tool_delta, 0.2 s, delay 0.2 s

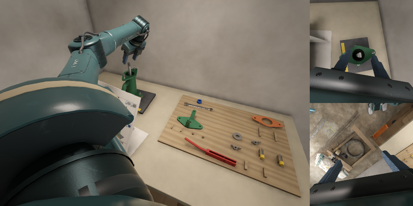R 489 190 -205, 0 100 0, -58 0 81, 110. L -134 340 761, -35 87 35, 69 -1 72, 56. Base. Head 54 40. Camera 618, 0 64 76, 100 0 0

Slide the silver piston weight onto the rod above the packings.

R500500500 L406528460485500527500 E500500
